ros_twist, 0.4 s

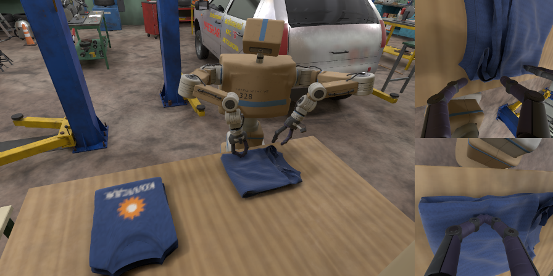R 389 -99 818, -2 26 -96, -26 93 26, 0, tips 0 -5 146, 0 5 148. L 320 100 854, 17 -45 -87, 40 -78 48, 61, tips 0 39 146, 0 -39 147. Base. Camera 1287 -285 1574, -81 1 -59, 0 100 2

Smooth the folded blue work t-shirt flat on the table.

right_twist: {linear: {x: 0.005, y: -0.001, z: 0.031}, angular: {x: 0.00, y: 0.00, z: 0.00}}
right_gripper: {position: 0.000}
right_thumb: {thumb_x: 0.000, thumb_y: -0.036, thumb_z: 0.025}
right_index: {index_x: 0.000, index_y: 0.054, index_z: 0.041}
left_twist: {linear: {x: 0.029, y: -0.016, z: 0.028}, angular: {x: 0.00, y: 0.24, z: 0.41}}
left_gripper: {position: 0.062}
left_thumb: {thumb_x: 0.000, thumb_y: 0.000, thumb_z: 0.000}
left_index: {index_x: 0.000, index_y: 0.000, index_z: 0.000}
cmd_vel: {linear: {x: 0.000, y: 0.000}, angular: {z: 0.000}}
